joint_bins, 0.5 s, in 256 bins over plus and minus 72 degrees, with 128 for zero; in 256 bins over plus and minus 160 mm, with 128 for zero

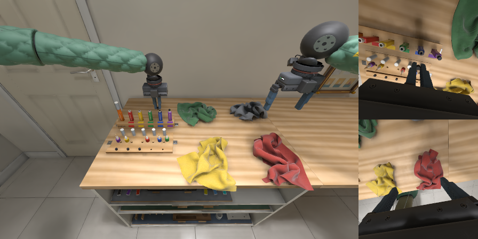R joints 104 78 -84 130 -75 103 -127, 536 -400 260, 0 0 -100, 0 -100 0, 110. L joints 113 36 -113 111 105 -75 -113, 713 90 150, 0 0 -100, -4 -100 0, 10. Torso joints 563. Base. Camera 146 -5 533, 77 -2 -64, -3 -100 0

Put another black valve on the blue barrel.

128 128 128 128 128 128 128 255 127 126 128 123 129 127 125 1 128 128 128 128
